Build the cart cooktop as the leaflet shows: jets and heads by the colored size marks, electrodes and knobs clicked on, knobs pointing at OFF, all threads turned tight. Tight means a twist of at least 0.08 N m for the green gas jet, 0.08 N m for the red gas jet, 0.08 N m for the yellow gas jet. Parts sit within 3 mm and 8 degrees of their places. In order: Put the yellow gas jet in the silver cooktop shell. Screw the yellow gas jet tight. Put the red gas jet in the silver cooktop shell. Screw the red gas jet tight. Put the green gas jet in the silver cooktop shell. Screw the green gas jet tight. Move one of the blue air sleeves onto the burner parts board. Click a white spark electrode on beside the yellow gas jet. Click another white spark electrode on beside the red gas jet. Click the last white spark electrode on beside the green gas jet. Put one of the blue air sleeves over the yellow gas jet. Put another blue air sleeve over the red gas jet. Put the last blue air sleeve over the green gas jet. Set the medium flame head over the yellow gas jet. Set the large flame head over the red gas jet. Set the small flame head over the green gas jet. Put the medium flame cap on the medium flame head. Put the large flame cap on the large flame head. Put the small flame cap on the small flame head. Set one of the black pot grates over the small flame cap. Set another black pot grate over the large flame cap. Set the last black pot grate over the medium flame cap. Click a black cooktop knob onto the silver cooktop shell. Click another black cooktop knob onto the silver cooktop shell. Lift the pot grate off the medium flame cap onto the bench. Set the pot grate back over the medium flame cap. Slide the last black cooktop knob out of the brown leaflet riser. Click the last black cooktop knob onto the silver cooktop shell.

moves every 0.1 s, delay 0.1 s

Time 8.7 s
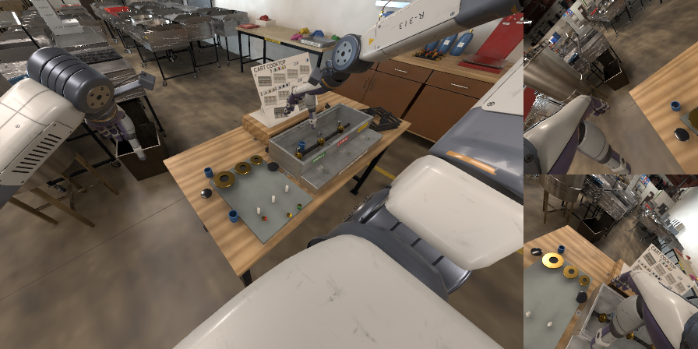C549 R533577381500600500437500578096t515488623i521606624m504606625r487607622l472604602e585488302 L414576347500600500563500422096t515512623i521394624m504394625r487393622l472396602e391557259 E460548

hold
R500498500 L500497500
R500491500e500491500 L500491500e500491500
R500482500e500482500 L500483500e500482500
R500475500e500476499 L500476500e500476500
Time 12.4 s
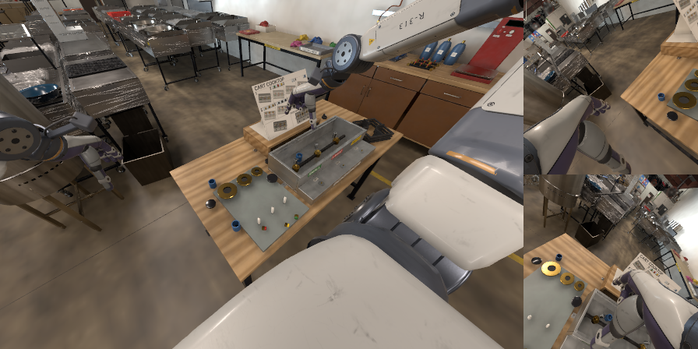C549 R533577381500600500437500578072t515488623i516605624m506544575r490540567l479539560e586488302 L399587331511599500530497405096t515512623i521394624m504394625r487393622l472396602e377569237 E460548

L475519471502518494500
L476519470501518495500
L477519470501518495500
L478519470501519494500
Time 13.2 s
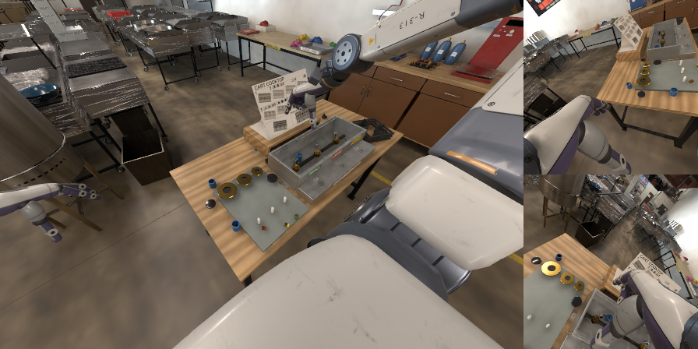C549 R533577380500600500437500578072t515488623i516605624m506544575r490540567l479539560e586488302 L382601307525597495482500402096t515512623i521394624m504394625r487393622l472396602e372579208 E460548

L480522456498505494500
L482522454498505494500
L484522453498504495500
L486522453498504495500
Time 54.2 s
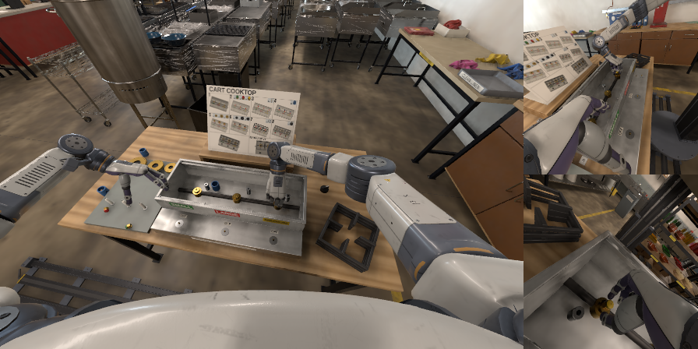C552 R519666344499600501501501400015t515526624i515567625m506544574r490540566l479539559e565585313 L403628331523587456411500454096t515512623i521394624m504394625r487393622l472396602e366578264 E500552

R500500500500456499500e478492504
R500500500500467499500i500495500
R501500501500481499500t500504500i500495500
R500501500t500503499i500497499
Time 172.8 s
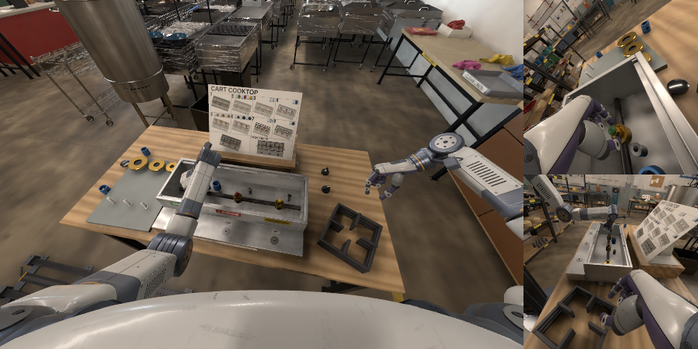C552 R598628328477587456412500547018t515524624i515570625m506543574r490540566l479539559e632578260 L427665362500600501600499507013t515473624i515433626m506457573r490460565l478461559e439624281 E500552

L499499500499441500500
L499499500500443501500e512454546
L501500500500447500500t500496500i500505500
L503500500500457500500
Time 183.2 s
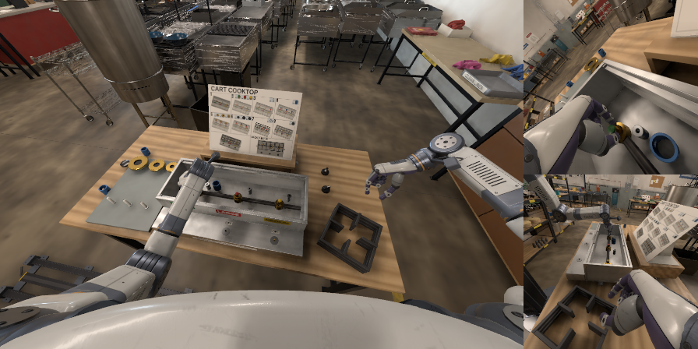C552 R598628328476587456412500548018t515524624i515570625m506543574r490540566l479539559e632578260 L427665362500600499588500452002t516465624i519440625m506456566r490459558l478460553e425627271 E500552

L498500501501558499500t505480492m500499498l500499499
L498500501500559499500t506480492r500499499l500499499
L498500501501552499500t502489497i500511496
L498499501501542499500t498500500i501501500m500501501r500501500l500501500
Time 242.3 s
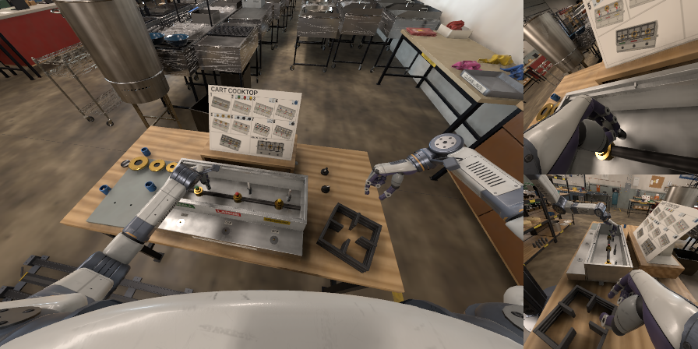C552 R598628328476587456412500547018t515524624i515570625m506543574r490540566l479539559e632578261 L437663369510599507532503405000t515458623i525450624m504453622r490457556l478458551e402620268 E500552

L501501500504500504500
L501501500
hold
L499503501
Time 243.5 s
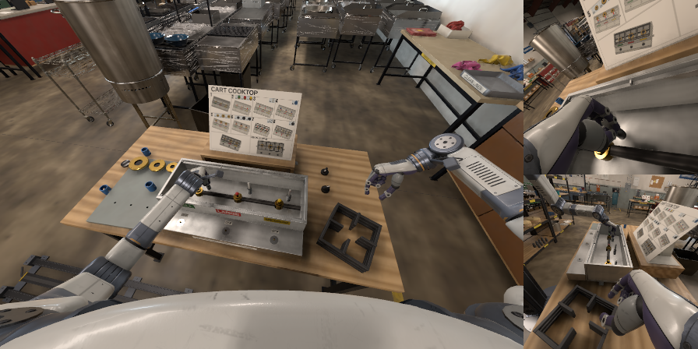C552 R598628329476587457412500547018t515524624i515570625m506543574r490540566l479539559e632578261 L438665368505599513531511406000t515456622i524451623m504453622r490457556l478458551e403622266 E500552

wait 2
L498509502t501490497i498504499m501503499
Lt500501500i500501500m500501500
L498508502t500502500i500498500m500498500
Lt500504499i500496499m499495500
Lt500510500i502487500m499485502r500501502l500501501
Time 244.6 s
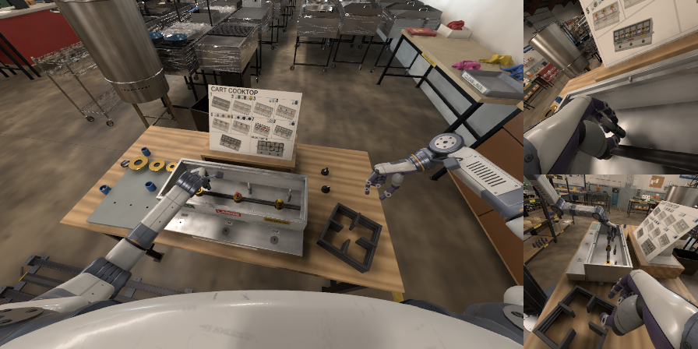C552 R598628328476587456412500547018t515524624i515570625m506543574r490540566l479539559e632578261 L437666368505599512531510406019t515470623i526433624m504438622r490460559l478460553e403622265 E500552

Li500503501m502500501r500500502l501501504
Lt500501500i500506500m501508500r500500502l501501504
Li500504500m500510499r500500502
L500499500r500500502
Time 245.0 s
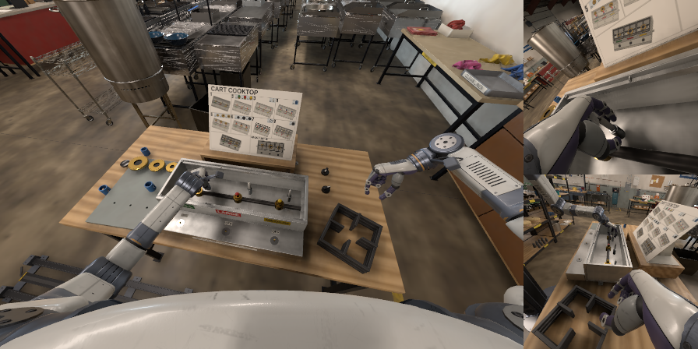C552 R598628328476587456412500547018t515524624i515570625m506543574r490540566l479539559e632578260 L438667367505599512531510405031t515473624i524430626m507425626r490460562l479460558e403622264 E500552

L499491501r500500502
L496480501r500500502e491493503
L486469500e483488503
L476464499499500500500
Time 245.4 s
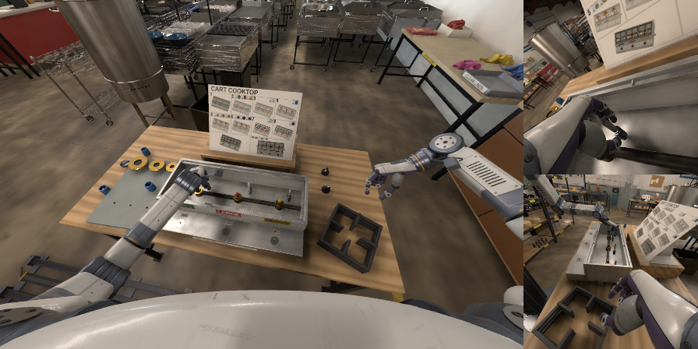C552 R598628328476587456412500547018t515524624i515570625m506543574r490540566l479539559e632578260 L437663368505599512531510405026t515473624i524432625m506433625r490460565l479461559e402621265 E500552

L467462500
L461463501498500500500t500507500i500494500m500494500
L455472501497500501500t500514500i500486500m500486500
L449481500497500501500
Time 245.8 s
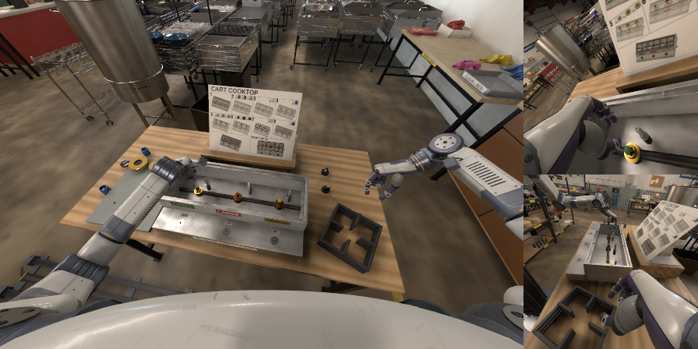C552 R598628328476587456412500547018t515524624i515570625m506543574r490540566l479539559e632578260 L427650368505599511531509405026t515473624i524432625m506433625r490460566l479461559e392614266 E500552

L446492500497500501500
L445498500496499501500
L445501501496499501500
L445503501497499502500e483481496
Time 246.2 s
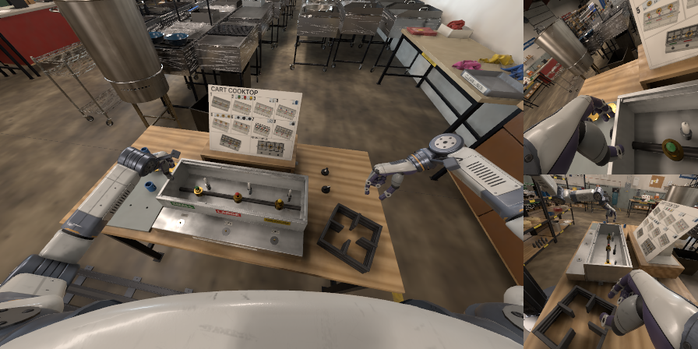C552 R598628328476587456412500548018t515524624i515570625m506543574r490540566l479539559e632578260 L406643368503600507531506405053t515487624i524419625m506419625r490460566l479461559e383606263 E500552

L447511500497500502500
L450520500497500501500
L458529500
L467533500
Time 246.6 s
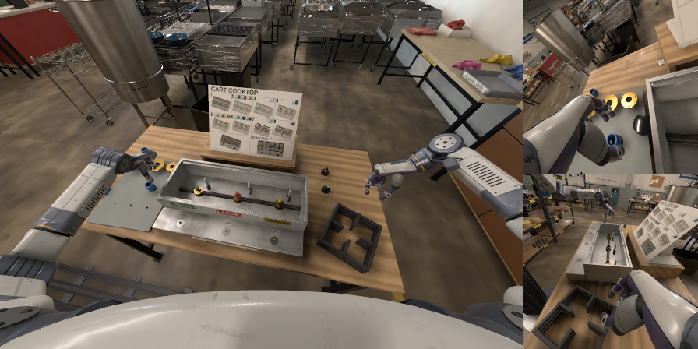C552 R598628328476587456412500547018t515524624i515570625m506543574r490540566l479539559e632578260 L381648369501600501532500405054t515487624i524419625m506419625r490460566l479461559e377600262 E500552

L476529500500500501500
L483522500
L492511500
hold
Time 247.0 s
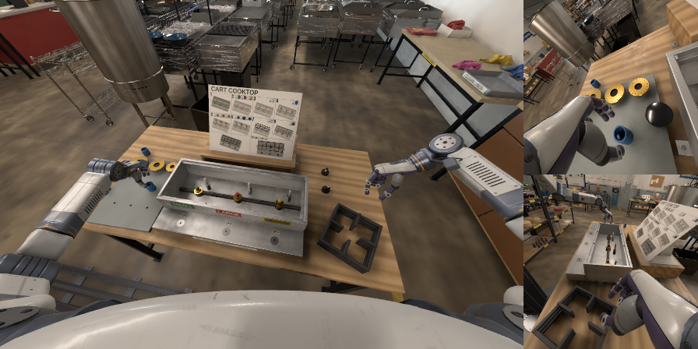C552 R598628328476587456412500547018t515524624i515570625m506543574r490540566l479539559e632578260 L370658369501600500532500405054t515487624i524419625m506419625r490460566l479461559e379601263 E500552

L500500500
hold
L500502500
L501509500499499500500
L501517500499499501500t500494500i500505500m500505500
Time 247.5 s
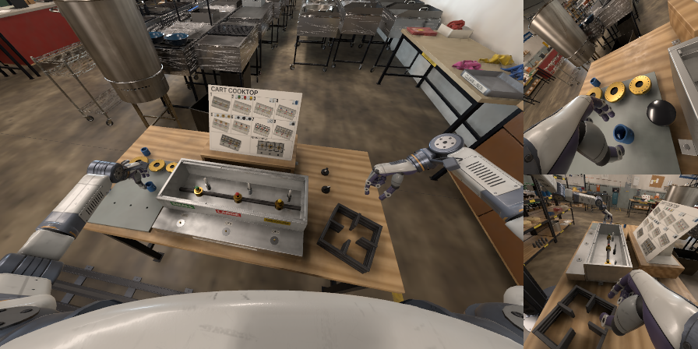C552 R598628328476587456412500547018t515524624i515570625m506543574r490540566l479539559e632578260 L369660369500600501532500405054t515487624i524419625m506419625r490460566l479461559e379601263 E500552

L500520501
L500519500i500505500m500505500
L500512500t500496500i500505500m500505500
Lt500497500i500505500m500505500
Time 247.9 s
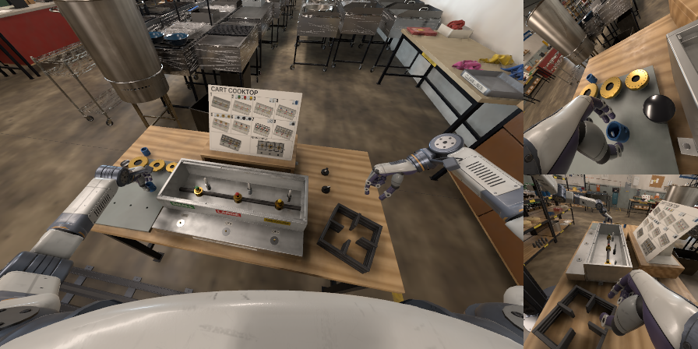C552 R598628328476587456412500547018t515524624i515570625m506543574r490540566l479539559e632578260 L369667369500600500533500405045t515483624i524423625m506423625r490460566l479461559e382604265 E500552

Lt500497500i500505500m500505500
Lt500496500i500505500m500505500
Lt500496500i500505500m500505500
Lt500496500i500505500m500505500
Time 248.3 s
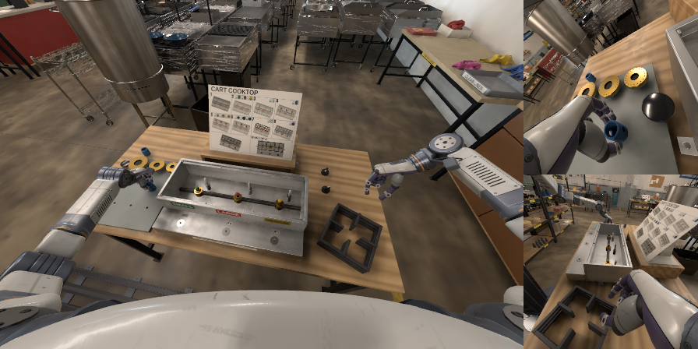C552 R598628328476587456412500547018t515524624i515570625m506543574r490540566l479539559e632578260 L369669369500600500533500405036t515479624i524428625m506429625r490460566l479461559e382604265 E500552

Lt500501500i500501500m500505500
Lt500497499i500502499m500501499
Lt501492499i500503499m500502499r500500498l500500498
Lt501488498i499504499r500500497
L500498500m500503499l501500497
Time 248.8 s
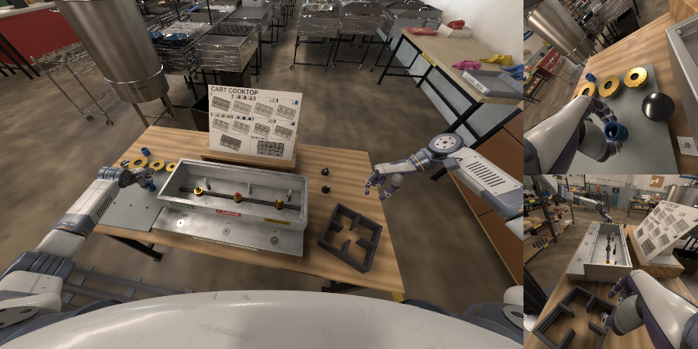C552 R598628328476587456412500547018t515524624i515570625m506543574r490540566l479539559e632578260 L369669369500600500533500405030t515477624i524432625m506432625r490460565l479461558e382604265 E500552

L501490500500501500500t501489498i499506499m500505499r500500497
L503479500m500506498r500500497l501499497
L507465499500502500500i499507499
L512456498500504500500r500500497l500500498
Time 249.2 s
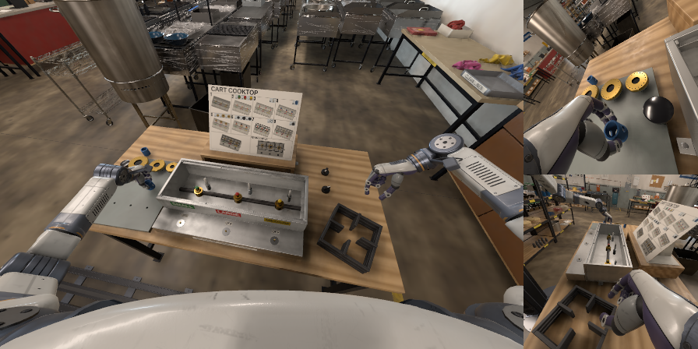C552 R598628328476587456412500547018t515524624i515570625m506543574r490540566l479539559e632578260 L370663369499600500532500405029t515476624i524432626m506432625r490460561l479461555e381603264 E500552

L517451498500506500500t501488497l500500498
L521451497500507499500r500499497l500500498
L528458496499509499500l500499498
L534467495499512500500
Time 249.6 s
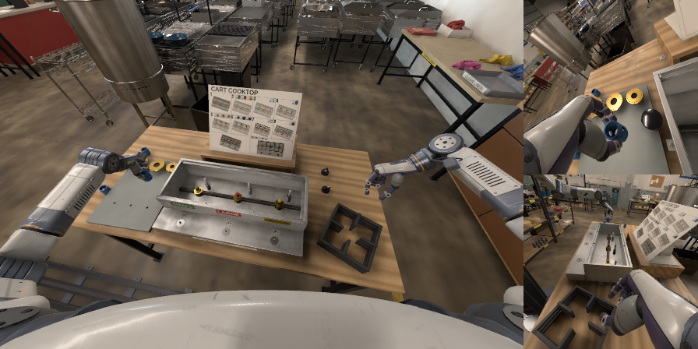C552 R598628328476587456412500547018t515524624i515570625m506543574r490540566l479539559e632578260 L377643367500600500524500403029t515476624i523432626m506433625r491459558l479460553e375597261 E500552

L542480495499516500500r499499498l500499499
L548489494500518499500
L552496493500519499500
L554499492500520499500t500489498r500498499l500499499
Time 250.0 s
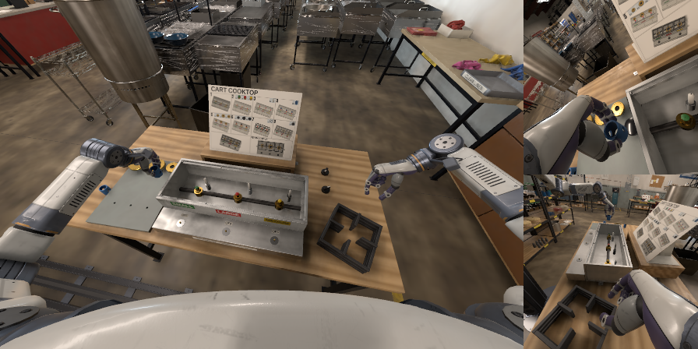C552 R598628328476587456412500547018t515524624i515570625m506543574r490540566l479539559e632578260 L393636365499600500504500400029t515476624i523432626m506433625r490458556l479459552e374595261 E500552

L555500492500520500500
L555500492500520500500
L555500492500520499500
L555500493499519499500
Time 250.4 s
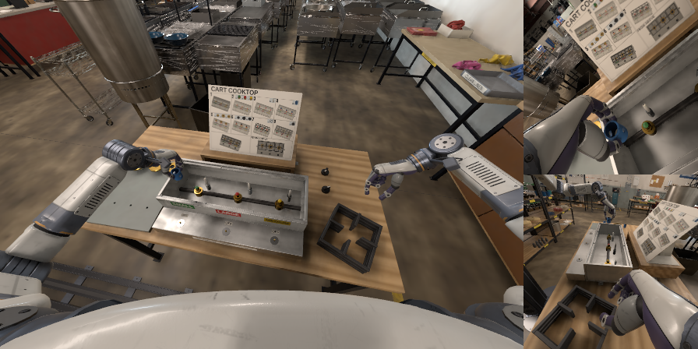C552 R598628328476587456412500547018t515524624i515570625m506543574r490540566l479539559e632578260 L415636361499600500476500403029t514476624i523432626m506433625r490457556l478458551e376598263 E500552

L555500492499519500500
L555500492500520500500
L555500492500520499500
L555500492500520499500
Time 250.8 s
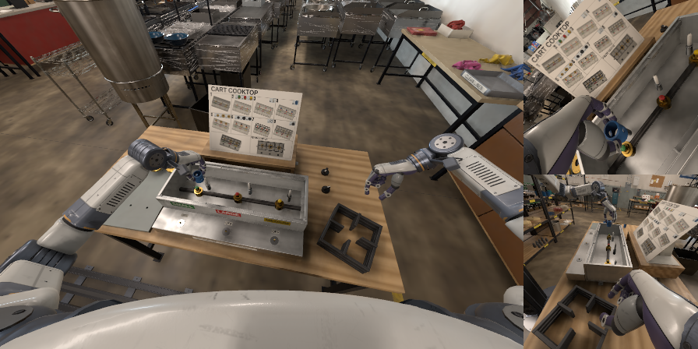C552 R598628328477587456412500547018t515524624i515570625m506543574r490540566l479539559e632578260 L441636357499600500447499415029t514476624i523432626m506433625r490457556l478458551e382602269 E500552

L555500493500519500500
L555500492500519500500
L556499492500520499500
L555499492500520499500
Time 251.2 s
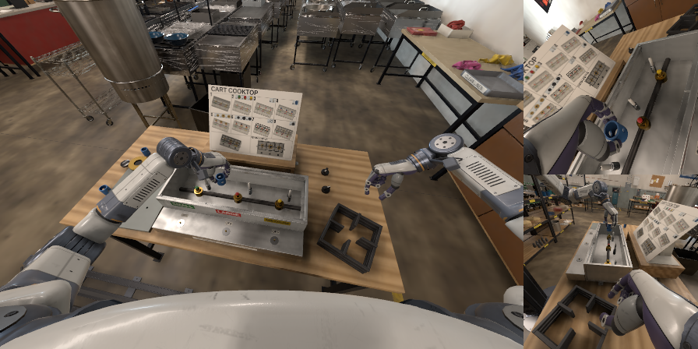C552 R598628328477587456412500547018t515524624i515570625m506543574r490540566l479539559e632578260 L464636354499600500425499433029t514476624i523432626m506433625r490457556l478458551e391605278 E500552

L554500492500520500500
L554500492500519500500
L555500492500519500500t502488497
L555499492500520499500
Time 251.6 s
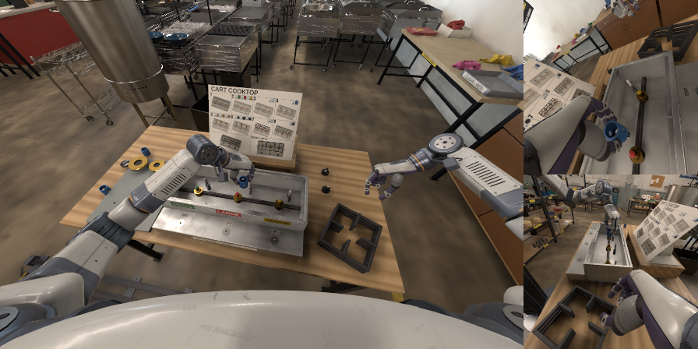C552 R598628328477587456412500547018t515524624i515570625m506543574r490540566l479539559e632578260 L483636350499600500411499454029t514476624i523432626m506433625r490457556l478458551e403608288 E500552

L555499492500520499500
L554502493500519500500
L549510493500517500500
L541520494500514500500
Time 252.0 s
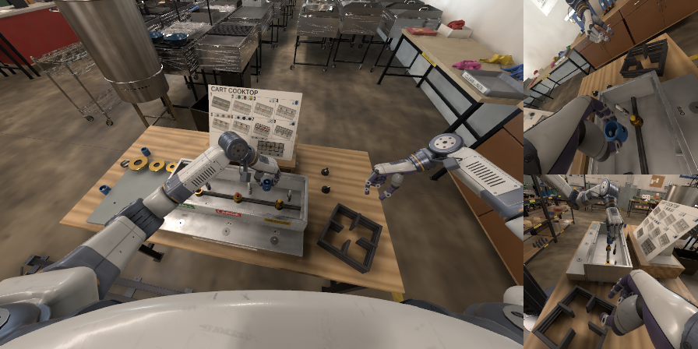C552 R598628328477587456412500547018t515524624i515570625m506543574r490540566l479539559e632578260 L506636347499600500402499481029t515476624i523432626m506433625r490457556l478458551e420608297 E500552

L529532495500510499500
L518539497500506499500
L508536498500504499500
L503525499
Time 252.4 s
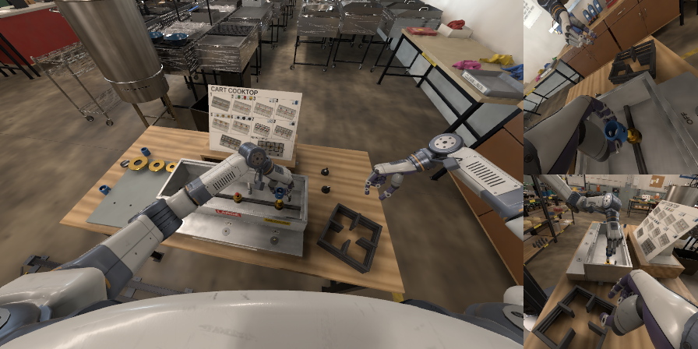C552 R598628328477587456412500547018t515524624i515570625m506543574r490540566l479539559e632578260 L520650345500600500400500497029t515476624i523432626m506433625r490457556l478458551e431610298 E500552

L501513500
hold
hold
hold
L499501499
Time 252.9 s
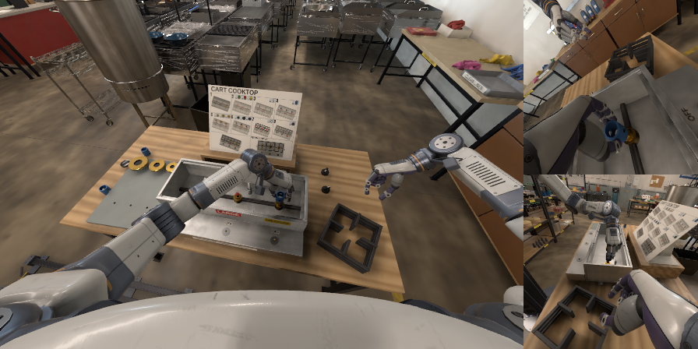C552 R598628328476587456412500547018t515524624i515570625m506543574r490540566l479539559e632578260 L520655344500600500400500498029t515476624i523432626m506433625r490457556l478458551e433612297 E500552

L500504499499500500500
L500505499498501500500
L500505498498501500500
L500505498498500499500
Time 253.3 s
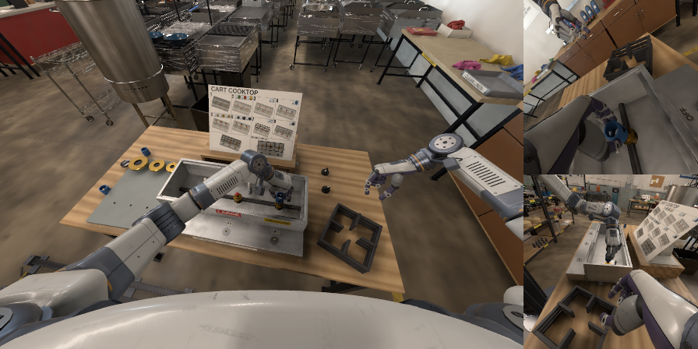C552 R598628328476587456412500547018t515524624i515570625m506543574r490540566l479539559e632578260 L520656344500600498400500499029t515476624i523432626m506433625r490457556l478458551e433612296 E500552

L500506499
L500506500499500500500
L500506500
L500506500
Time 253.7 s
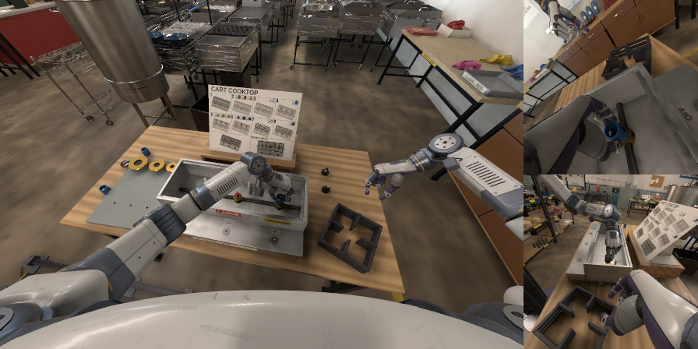C552 R598628328476587456412500547018t515524624i515570625m506543574r490540566l479539559e632578260 L520658344501600496400501499029t515476624i523432626m506433625r490457556l478458551e434613296 E500552

L500506500
L500506500
L500506500
L500506500
